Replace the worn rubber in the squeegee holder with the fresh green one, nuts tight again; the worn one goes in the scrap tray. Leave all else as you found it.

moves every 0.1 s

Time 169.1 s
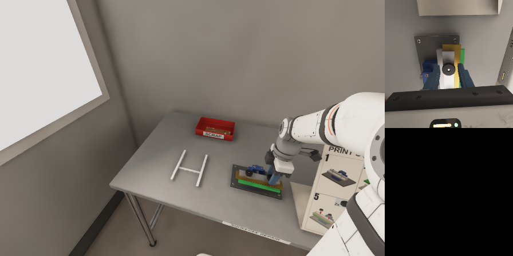C537 R576628341500600500489500401037e550520267

R500500500500442500500
R500500499500442500500
R500500500500441500500
R500500500500441501500
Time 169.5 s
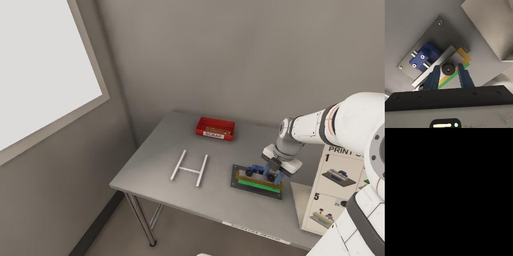C537 R576628340500600500565500424037e550520267

R500500500501442500500
R500500500501442500500
R500500500500442500500
R500499500500441500500
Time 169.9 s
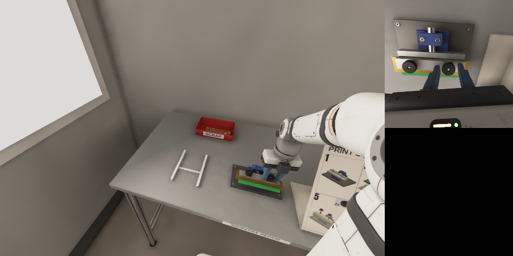C537 R576628341500600500600500496037e550520267

R500500500500441500500
R500500500500442500500
R500500500500446500500
R500499500500464500500
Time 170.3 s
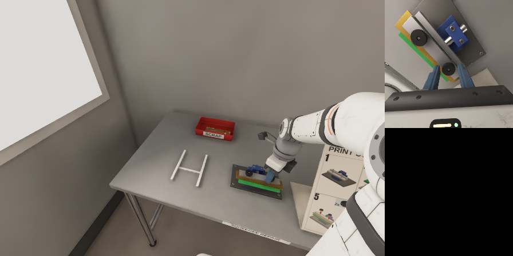C537 R576628341500600500578500563037e550520267

hold
R500500500
hold
hold
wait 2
